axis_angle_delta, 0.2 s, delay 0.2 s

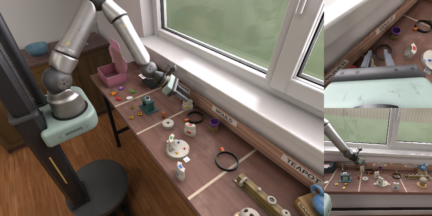R 528 -272 110, 55 -56 -62, -71 -70 0, 34. Base. Camera 19 -872 689, 40 66 -63, 83 -56 -5

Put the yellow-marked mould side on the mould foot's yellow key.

position: 3.3 2.4 -1.3; rotation: -0.69 -0.72 0.00 2.2
base: 0.0 0.0 0.0
